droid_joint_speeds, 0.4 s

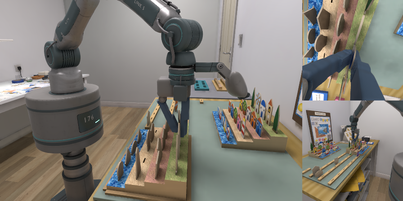R joints 14 48 77 0 55 60, 672 -165 103, 0 0 -100, 96 27 0, 2. Torso joints 170. Base. Camera 822 -616 335, -45 85 -29, 89 46 -3

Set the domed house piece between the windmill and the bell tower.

[0.00, 0.01, 0.01, 0.00, -0.03, 0.00, 1.00, 0.000, 0.000, 0.000, 0.000]
